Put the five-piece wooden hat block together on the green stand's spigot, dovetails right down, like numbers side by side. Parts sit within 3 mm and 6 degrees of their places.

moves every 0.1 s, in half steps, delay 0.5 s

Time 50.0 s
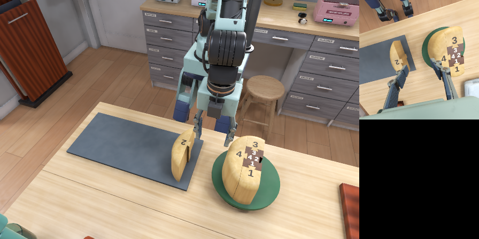C547 R522627353501600500594499467072e537524434

R491528504
R498512501
hold
R502500499
hold
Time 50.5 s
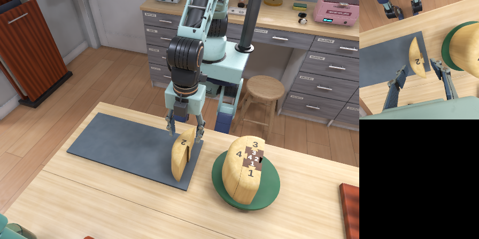C547 R503637362501600500595499467072e530524435

hold
hold
R500506500
R500514500e505504491
R499526498e506508487
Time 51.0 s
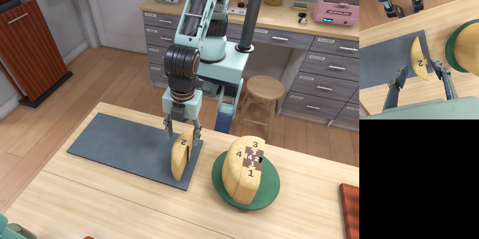C547 R502641363500600500594500467072e530525433

R499532498
R498528501
R498520501
R500512500
R500508500
hold
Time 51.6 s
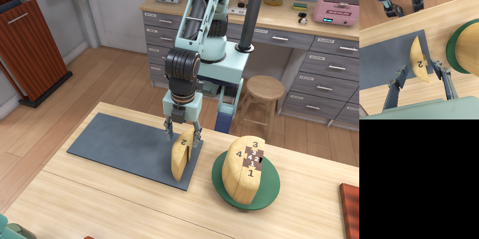C547 R502644363500600500595500467072e530526432

hold
R500500500500502500460
R500500500500502500460
R500500500500500500460
R500500500500500500460
